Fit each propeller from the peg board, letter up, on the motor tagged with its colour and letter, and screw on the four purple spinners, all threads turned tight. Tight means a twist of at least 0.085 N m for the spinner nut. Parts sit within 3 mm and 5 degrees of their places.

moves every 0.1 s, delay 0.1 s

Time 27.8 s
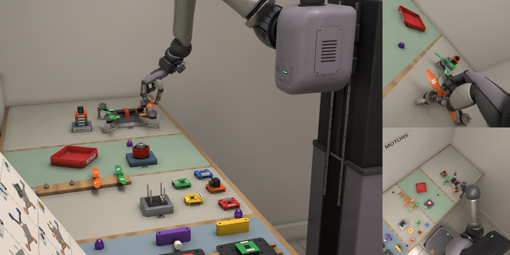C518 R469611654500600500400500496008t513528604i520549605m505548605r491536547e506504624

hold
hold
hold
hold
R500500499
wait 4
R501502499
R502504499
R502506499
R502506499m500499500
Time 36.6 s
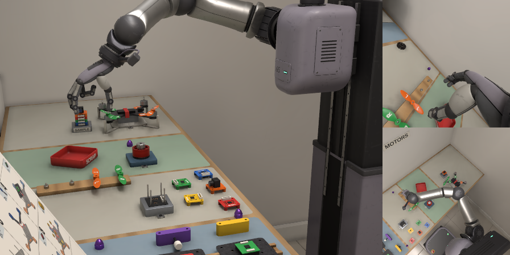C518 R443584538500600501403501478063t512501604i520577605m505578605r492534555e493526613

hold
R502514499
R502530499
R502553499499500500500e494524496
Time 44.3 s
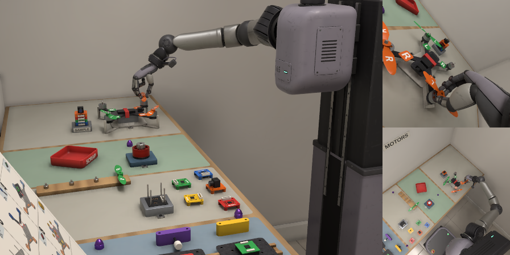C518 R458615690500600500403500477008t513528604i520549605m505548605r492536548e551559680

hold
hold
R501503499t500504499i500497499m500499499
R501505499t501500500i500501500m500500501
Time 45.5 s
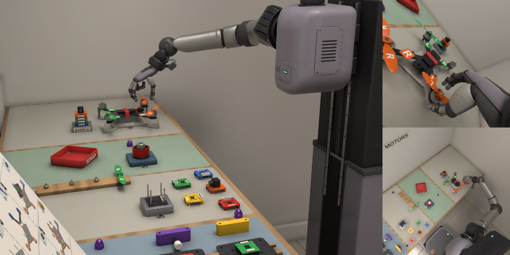C518 R458617690500600500403500477051t512508605i520571606m505571605r492535551e551559680

R501467483e507501501
R501460467r500500501e509501501
R500466446r500500501e508499501
R500477430e504498501
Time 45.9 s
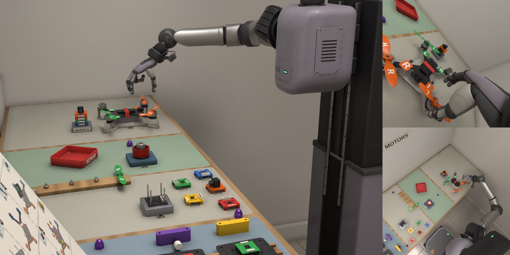C518 R458608684500600500403500477064t512501604i520578605m505577605r492534555e553560680

R500489420
R500495415500499500500
R500498413
R500499412
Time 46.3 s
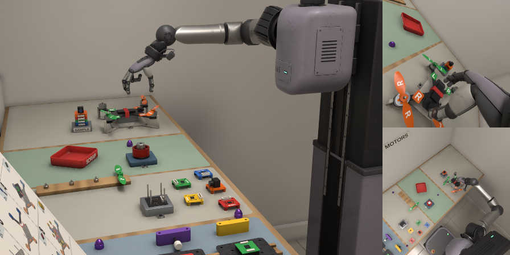C518 R457603660500600500403500477064t512501604i520578605m505578605r492534555e553559681

R500499412
R501499412499499500500
R501499412
R501500413
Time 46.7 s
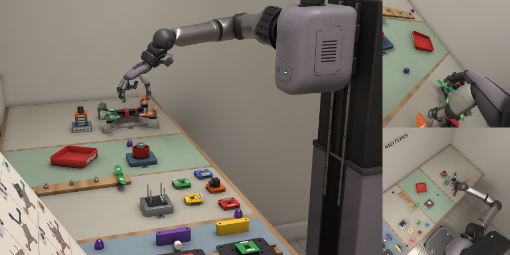C518 R457603632500600500403500476064t512501604i520578605m505578605r492534555e544553680

R501500413
R501500413499499500500
R501499413
R501499413
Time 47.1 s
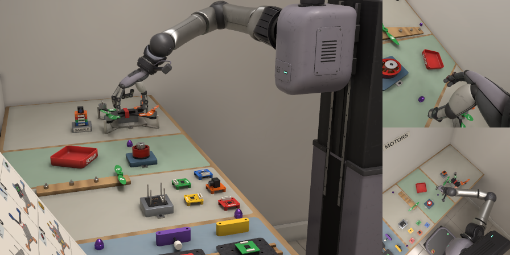C518 R457603605500600500403500475064t512501604i520578605m505578605r492534555e525543673

R500499412500499500500
R501500412
R501500412e453487427
R502501412e460494424
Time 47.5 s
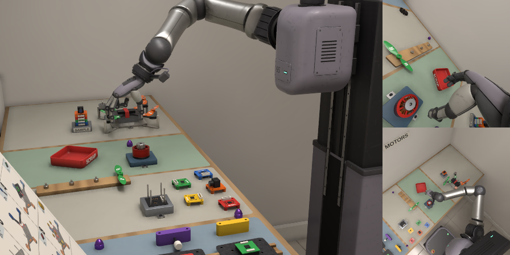C518 R456603578500600501403501474064t512501604i520578605m505578605r492534555e506534654

R502505413499499501500e467502423
R502513418
R502527433
R502537451
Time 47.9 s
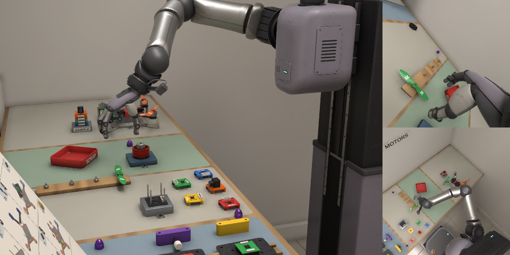C518 R456606552500600500404500474064t512501604i520578605m505578605r492534555e494533630

R502536471
R502528486
R501517495
R501509499
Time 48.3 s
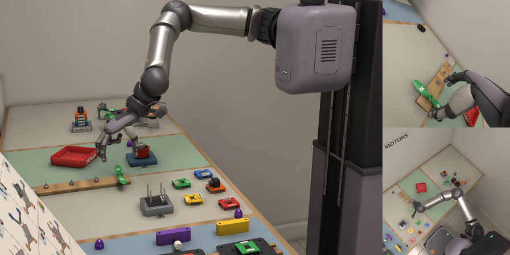C518 R456616542500600500404500473064t512501604i520578605m505578605r492534555e491539617

hold
R501501500500499500500
hold
hold
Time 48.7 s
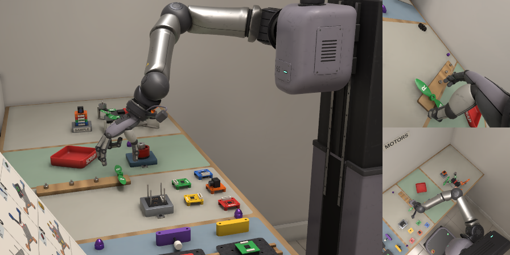C518 R456618542500600500404500473064t512501604i520578605m505578605r492534555e491540616

R501499500500500500500
hold
R501499499
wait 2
R500505500500501500500t501509500i500492500m500491500
R500512500t501513500i500489500m500488500
R500519500t500512500i500489500m500488500
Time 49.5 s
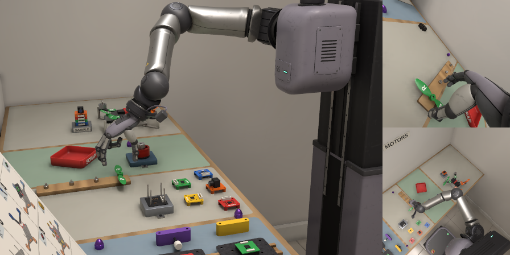C518 R456618542500600500404500473060t512503604i520576606m505576605r492534555e491540616

R500521500t500511500i500488500m500488500
R500519500t500510500i500488500m500488500
R501515500t500509500i500487500m500488500
R501510500t500510500i500491500m500490500
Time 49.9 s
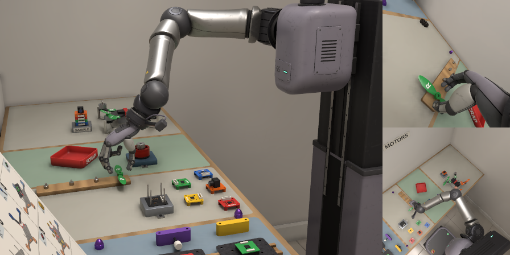C518 R456624543500600500404500474029t513518605i520560606m505559605r492534555e491544614

Rt500509500i499493500m500495500e499508500
Rt500503500m500497500
Rt500502500m500499500
Rt500503499i500497499m500497499
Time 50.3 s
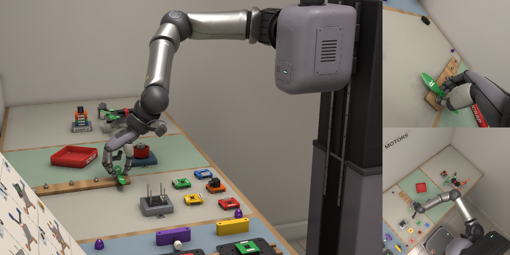C518 R456627543500600500403500474011t513527605i520550606m505551605r492534555e491546614

R501498500t501508497i500496498m500496498r500500498
R501491500t501510497i499495498m500496498
R501480500t501510497i499495498m500495498r500500497
R500463504500501500500i499495499
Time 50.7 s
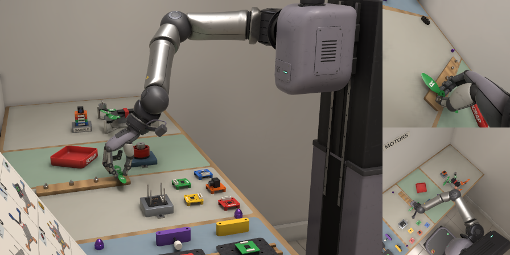C518 R456627543500600500404500474009t513528604i520549605m505549605r492534554e491546615

R498449511r500500498
R495442526500502500500t500507498i499496499r500500498
R491445542500502500500t500506498i500497499m499496499r500500498e511471545
R486460559501503500500r500500498e516480558
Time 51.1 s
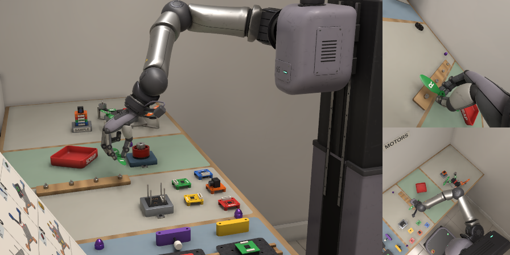C518 R455613546500600500403500475008t513528604i520548605m506549605r492534551e491538620

R483477570500503500500t501507498r500501498e520491563
R482490577500504500500i499498499e524499564
R481497580500504500500r500501499e527503560
R481499581500504500500i499497499m500496498r500501499e530508557
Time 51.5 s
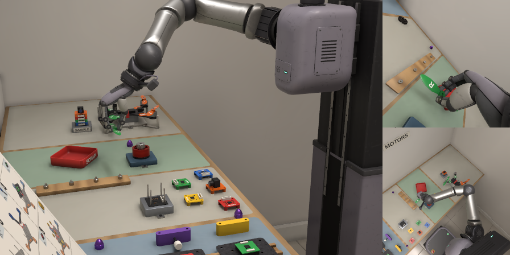C518 R450604566500600500402500478008t513528604i520548605m505549606r492535549e497533638

R481500581501504500500t501508498i499496499m500495498r500501499e532510552
R481500581501504500500t501509498r500501499
R481499581501504500500r500501499
R481499581500505500500
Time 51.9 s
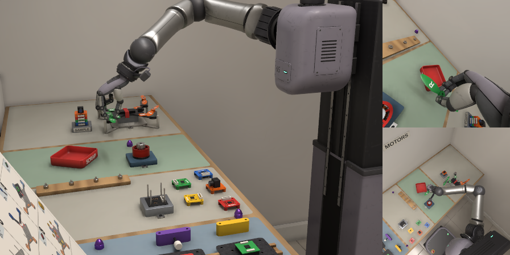C518 R444603592500600500402500482008t513528604i520548605m505549605r492536548e507535656

R481499581500505500500t500509497
R481500581500505500500t500508498
R481500582501505500500t500507498
R481499582501504500500t500506498i500497499
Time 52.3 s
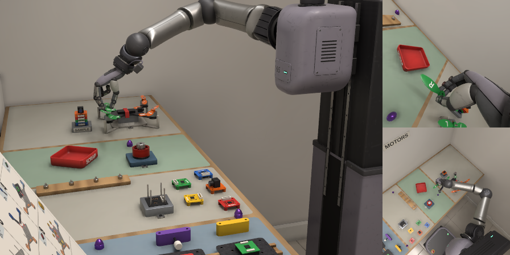C518 R438604617500600500401500487008t513528604i520548605m505549606r492537547e517539666

R481499582501504500500m500496498
R480499582500504500500t500505498r500499501
R480499581500504501500t501506498
R480500581t501509498i499497499m500495498
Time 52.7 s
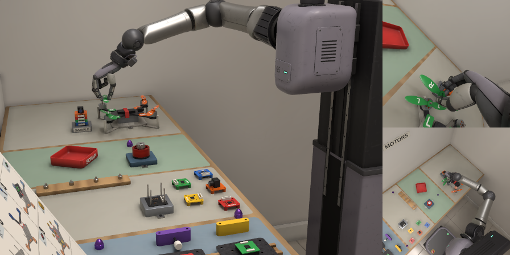C518 R431604643501600500400501492008t512528604i520548605m505549605r492536547e523542671

R481502580501503501500r500500499
R483510571t501510497i499496498
R485517558501502501500i499496499
R490520538t501508497i499497499
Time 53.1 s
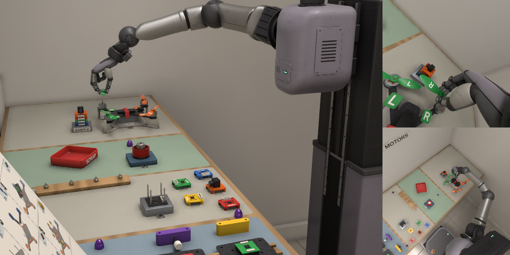C518 R425605669501600499400501495008t513528604i520548605m505549605r492536547e520542669

R495518520i499496499
R498512508m500494497r500501500
R500507502t501509497
hold
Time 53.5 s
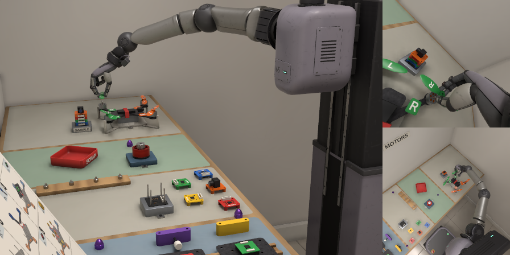C518 R423611678500600500400500496008t513528604i520548605m505549605r492536547e516545666

hold
hold
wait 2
R502500499
R502502499
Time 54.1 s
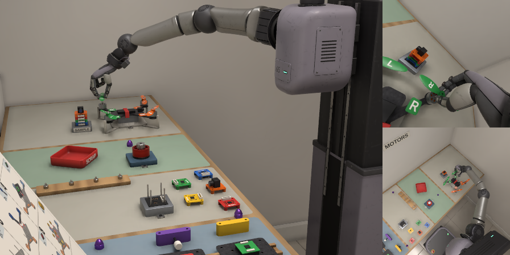C518 R423612679500600500400500496008t513528604i520548605m505549605r492537547e515546665

R502504499
R501505499
R501505498
R501504499
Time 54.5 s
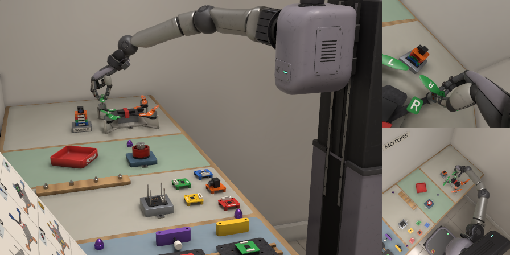C518 R423613679500600500400500496008t513528604i520548605m505549605r492537547e515546665

R501503499
R501502499
hold
hold
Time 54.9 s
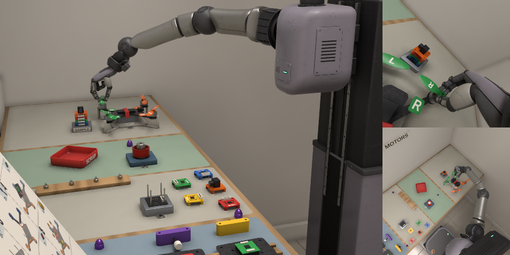C518 R423615679500600500400500496008t513528604i520548605m505549605r492537547e514547665

hold
hold
hold
R501502499t500505499i500498499m500497499
R501504499t500501500i500499500m500499500
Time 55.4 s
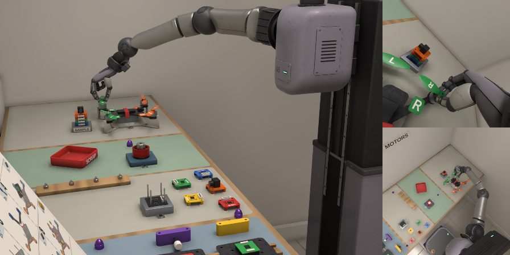C518 R423615679500600500400500496008t513528604i520548605m505549605r492537547e514547665

R501505499t500499500i500502500m500501500
R501504499t500498500i500503500m500503500
Rt500496500i500504500m500504500
Rt500492500i500510500m500509500r500499502
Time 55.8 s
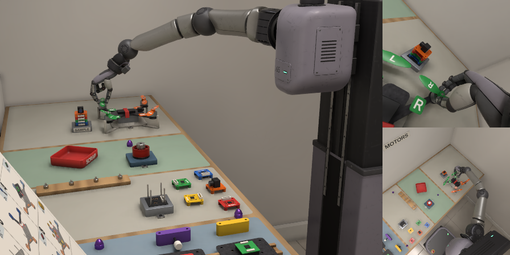C518 R423617679500600500400500496013t513526604i520550605m506551605r492537547e514547664

Rt500484500i500517500m500516500r500499504
R501498499t500478500i500523500m500522500r500499504
R501490499t500483500i500518500m500518500r500499505
R502480497500499500500r500499504e507494507
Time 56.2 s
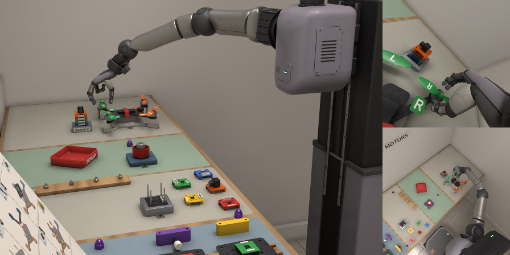C518 R423617679500600500400500496051t513507605i520571606m506571606r492535551e514548664

R507468487500495500500r500499503e517489513
R513461474500491500500r500499502e524489519
R521465457500484500500
R527475444500480500500
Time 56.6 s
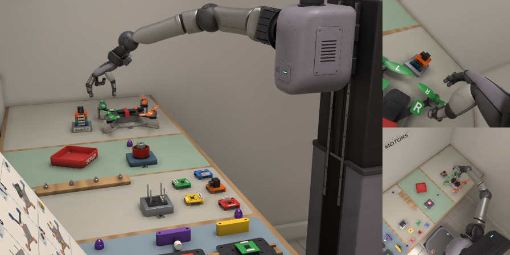C518 R425608674500600500400500490063t512501604i520577606m506577606r492534555e518545667

R531487436500475500500
R532494432500472500500
R532497432500470500500
R532498432500469500500
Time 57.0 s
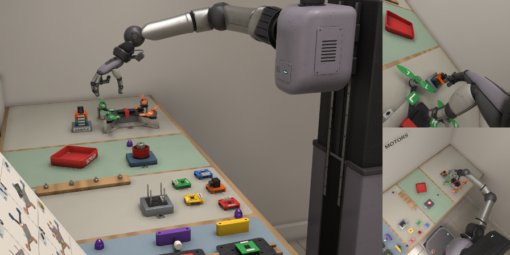C518 R434603655500600500406500465064t512501604i520577606m506577606r492534555e526544673

R532499433499468500500
R532499432499468499500
R532500433499469499500
R532502433500470499500
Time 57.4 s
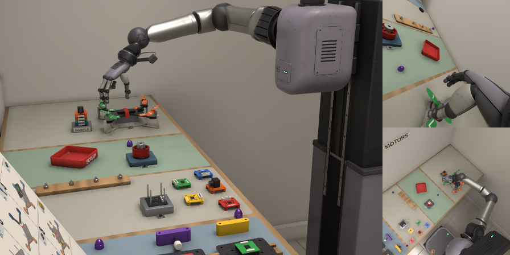C518 R443603634500600500424500435064t512501604i520577606m506577606r492534555e528545674

R530514436500471500500
R528528442500474500500
R521540456499479500500
R514546471499484500500
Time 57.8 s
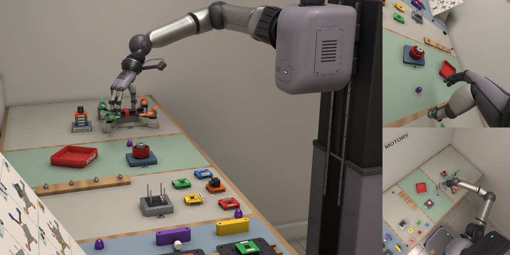C518 R452608614500600500447500415064t512501604i520577606m506577606r492534555e524544672

R508540484500490500500
R504529493500494500500
R502517497
hold
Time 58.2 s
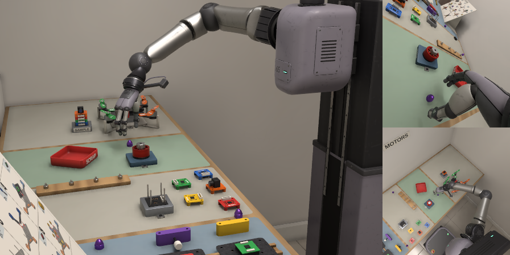C518 R454620609500600500457500410064t512501604i520577606m506577606r492534555e518544668

R501503499
hold
hold
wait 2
R500506500t500509500i500493500m500492500e499505500
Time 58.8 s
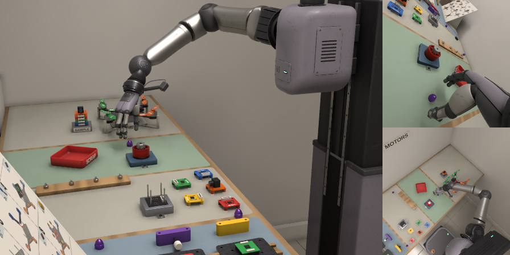C518 R455622609500600500458500409064t512501604i520577606m506577606r492534555e517545667

R499512500t500512500i500489500m500488500
R499518500t500512500i500489500m500488500
R499521499t500511500i500489500m500488500
R500519499t500510500i500488500m500487500
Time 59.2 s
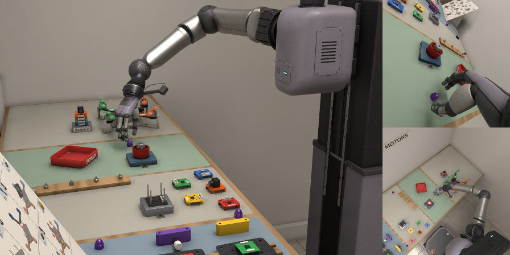C518 R454626609500600500458500409040t513513605i520566606m506565606r492534555e517546667

R500516499t500510500i500487500m500487500
R501510500t500510500i500493500m500494500
Rt500501500m500498499
R501501500t501510497i499492498m499493497r500500499
